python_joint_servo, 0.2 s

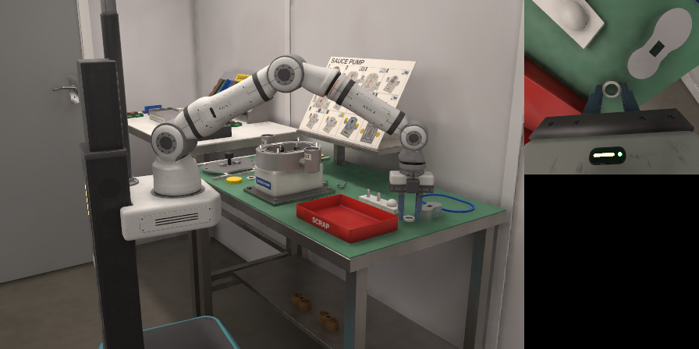R joints 40 55 66 0 59 -98, 590 -437 24, 0 0 -100, 85 -53 0, 31. Torso joints 420. Base. Camera -307 -1525 529, 38 89 -27, 92 -40 -2
arm.servo_j([0.691, 0.965, 1.148, 0.006, 1.028, -1.709])
arm.gripper.move(0.031)
torso.move(0.420)
base.move(0.000, 0.000, 0.000)

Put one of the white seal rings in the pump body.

arm.servo_j([0.669, 0.836, 1.321, 0.006, 0.986, -1.687])
arm.gripper.move(0.023)
